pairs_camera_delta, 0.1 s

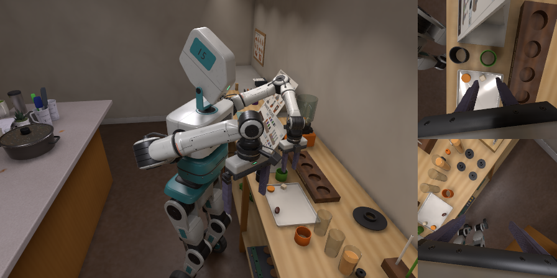R 113 186 797, 2 86 51, -83 30 -47, 128. L 404 148 1312, 3 85 52, 94 -19 27, 50. Base. Camera 932, -2 -86 -51

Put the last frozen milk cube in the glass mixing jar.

R: position x=+0 y=+0 z=+0 rotation rx=+0.1 ry=+0.0 rz=+0.0 | L: position x=-14 y=+36 z=+3 rotation rx=-0.4 ry=+3.5 rz=+1.9 | base forward=+0 left=+0 turn_left=+0.0
